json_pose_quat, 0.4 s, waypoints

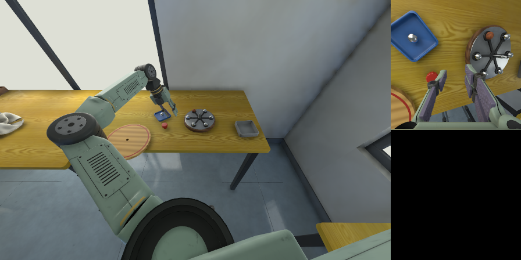R 828 -27 96, -4 -32 -95, -24 -92 32, 40. Base. Camera 233 -20 580, 65 -17 -74, -24 -97 0
{"arm": {"position": [0.828, -0.027, 0.096], "rotation": [0.165, 0.979, -0.123, 0.000], "gripper": 0.040}, "base": [0.000, 0.000, 0.000]}

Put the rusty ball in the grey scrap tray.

{"arm": {"position": [0.885, -0.175, 0.091], "rotation": [0.000, 0.981, -0.193, -0.001]}}
